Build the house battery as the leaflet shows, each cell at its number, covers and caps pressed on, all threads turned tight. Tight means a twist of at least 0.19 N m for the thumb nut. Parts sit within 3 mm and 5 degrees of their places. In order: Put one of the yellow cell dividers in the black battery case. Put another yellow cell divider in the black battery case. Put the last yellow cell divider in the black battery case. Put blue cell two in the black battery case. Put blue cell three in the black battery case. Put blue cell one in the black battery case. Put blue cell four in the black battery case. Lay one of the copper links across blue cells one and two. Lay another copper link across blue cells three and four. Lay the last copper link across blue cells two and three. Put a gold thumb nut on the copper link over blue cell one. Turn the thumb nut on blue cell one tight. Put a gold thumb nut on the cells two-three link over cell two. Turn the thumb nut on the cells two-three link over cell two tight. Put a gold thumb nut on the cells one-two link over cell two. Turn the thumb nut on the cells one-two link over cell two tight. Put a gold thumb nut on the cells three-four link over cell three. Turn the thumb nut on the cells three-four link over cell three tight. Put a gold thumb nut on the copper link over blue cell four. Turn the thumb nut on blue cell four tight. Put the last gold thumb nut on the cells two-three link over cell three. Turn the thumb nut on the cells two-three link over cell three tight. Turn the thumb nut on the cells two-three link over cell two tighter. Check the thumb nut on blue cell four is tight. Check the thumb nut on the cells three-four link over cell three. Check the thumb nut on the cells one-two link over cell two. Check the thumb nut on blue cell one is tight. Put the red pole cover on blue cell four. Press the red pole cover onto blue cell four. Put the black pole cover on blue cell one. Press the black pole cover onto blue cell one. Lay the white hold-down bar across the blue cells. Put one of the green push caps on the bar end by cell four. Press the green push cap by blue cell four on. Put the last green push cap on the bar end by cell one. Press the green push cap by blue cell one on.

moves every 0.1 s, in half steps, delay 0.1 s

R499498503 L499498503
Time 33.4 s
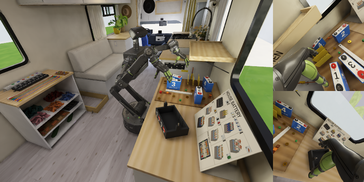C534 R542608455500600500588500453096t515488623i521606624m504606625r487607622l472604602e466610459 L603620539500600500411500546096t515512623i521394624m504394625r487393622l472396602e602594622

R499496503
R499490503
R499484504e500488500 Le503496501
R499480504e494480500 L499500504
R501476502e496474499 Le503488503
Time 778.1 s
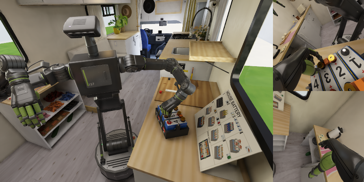C534 R394581347500600500554500416096t515488623i521606624m504606625r487607622l472604602e316572379 L541644399500600499598500517005t501468624i529441625m507456570r490458561l478460555e559589473

Lt515507499i486491500
Lt513503499i489497500
Lt507496499i494505499
Lt503488498i500512498
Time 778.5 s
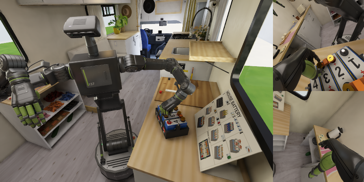C534 R394581347500600500554500416096t515488623i521606624m504606625r487607622l472604602e317572379 L541644400500600499599500517014t516473624i516432625m507456570r490458561l478460555e559589473

Lt501485497i502515497
Lt497487497i502514497
Li502514496
Lt497487497i503514496
Lt496486496i504514495
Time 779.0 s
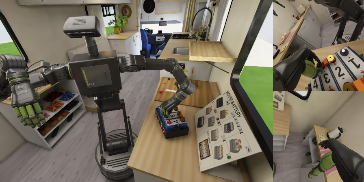C534 R394581347500600500554500416096t515488623i521606624m504606625r487607622l472604602e317572379 L541644399500600499599500517008t515469624i515436625m507456570r490458561l478460555e559589473

Lt496485496i505515495
Lt497484496i504515495
Lt498483497i503515496
Lt500483497i501515496
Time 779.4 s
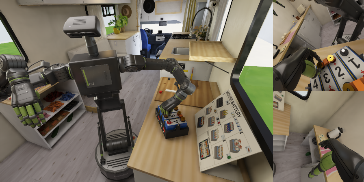C534 R394581347500600500554500416096t515488623i521606624m504606625r487607622l472604602e317572379 L541644399500600499599500517007t509469624i522438625m507456570r490458561l478460555e559589473

Lt502483497i499515496
Lt496497500i503501500
Lt495500500i505498500
Lt495501499
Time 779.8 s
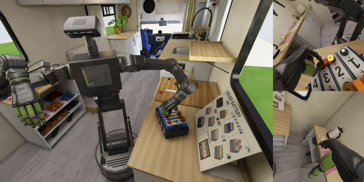C534 R394581347500600500554500416096t515488623i521606624m504606625r487607622l472604602e317572379 L541643399500600499598500518003t503466625i528441625m507456570r490458561l478460555e559589473

L497500503t500504499i500495500
Lt508507499i494491500
Lt514508500i488490500
Lt514506500i487493500
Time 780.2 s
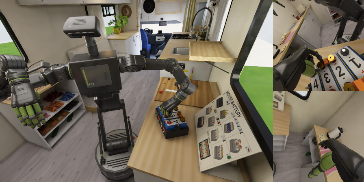C534 R394581347500600500554500416096t515488623i521606624m504606625r487607622l472604602e316572379 L541644399500600499599500517010t505470624i526436625m507456570r490458561l478460555e559589473

Lt509499500i492501500
Lt504491499i497509499
Lt501485497i501515497
Lt498486497i502515497
